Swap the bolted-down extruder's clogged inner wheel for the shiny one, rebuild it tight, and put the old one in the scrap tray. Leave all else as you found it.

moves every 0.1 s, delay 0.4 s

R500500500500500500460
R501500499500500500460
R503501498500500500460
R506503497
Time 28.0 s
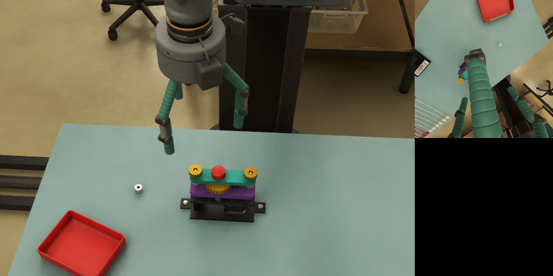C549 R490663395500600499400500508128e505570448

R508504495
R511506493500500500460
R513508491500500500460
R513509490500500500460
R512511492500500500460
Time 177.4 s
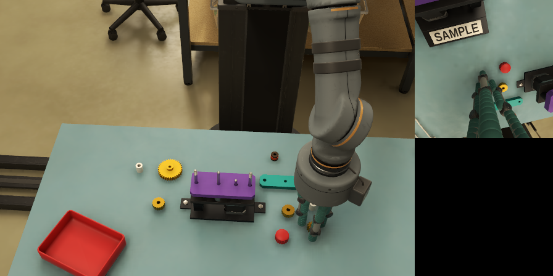C549 R543713374500600500409500458023e537600418

R500500500500500500495
hold
hold
R500494500
R500487500500499500500
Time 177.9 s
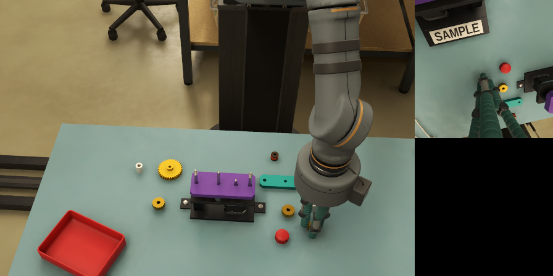C549 R543713374500600500410500457015e537600418

R500476500500496500500
R499466501500492500500
R493458503500491500500
R485455506501490500500
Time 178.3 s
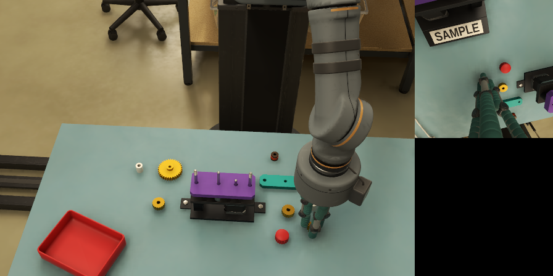C549 R543711374500600500410500457014e537598418

R476459509501490500500
R468464511501490500500
R461470513501490500500
R458476515501490500500
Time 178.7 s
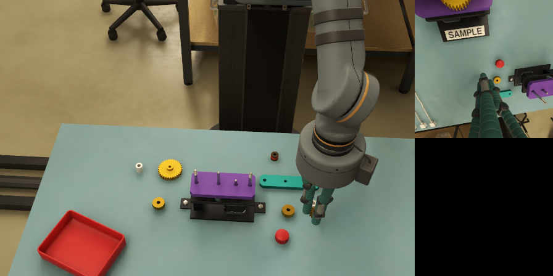C549 R541696375500600499415500447014e534587425

R457482516501491500500
R457488515501491500500
R464496513501490501500
R472504510500490501500
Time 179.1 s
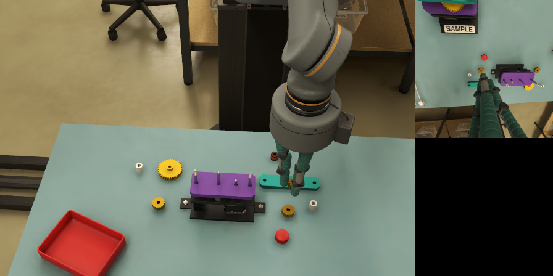C549 R527681380500600499424500435014e523578434

R485512506500490500500
R495517502500491500500
R499515500
R500510499500498501500
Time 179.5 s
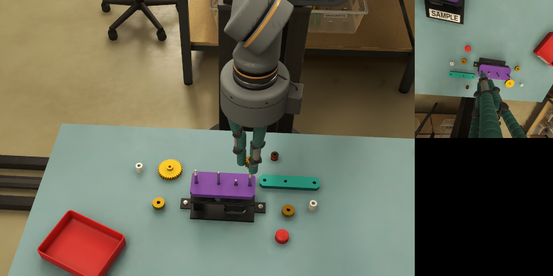C549 R510677387500600500435500424014e514575439

hold
R500501500
hold
hold
